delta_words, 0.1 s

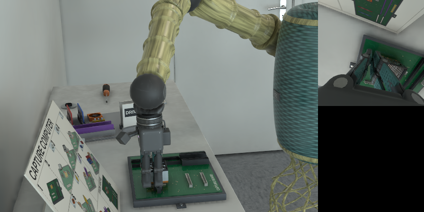R -36 569 1143, 0 100 0, -13 0 99, 7. Camera 626, -1 31 95, 100 3 0

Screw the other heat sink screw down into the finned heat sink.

R left 1 down 2 near 1 cw 1 close 7
